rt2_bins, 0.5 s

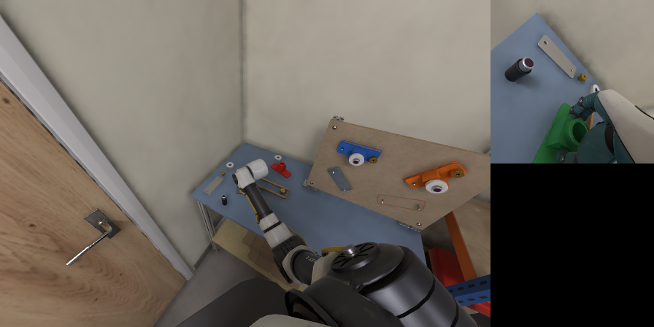R 537 -323 900, 3 -30 -95, 94 34 -7, 40, tips 15 19 124, 23 74 125, 6 73 125, -10 43 56, -22 42 51. Base. Head -30 42. Camera 66 -46 1544, 64 -37 -67, -50 -87 0

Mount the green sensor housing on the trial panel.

0 78 94 133 71 145 164 188 128 128 128 128 128 128 128 128 128 128 128 128 128 128 128 128 128 128 128 128
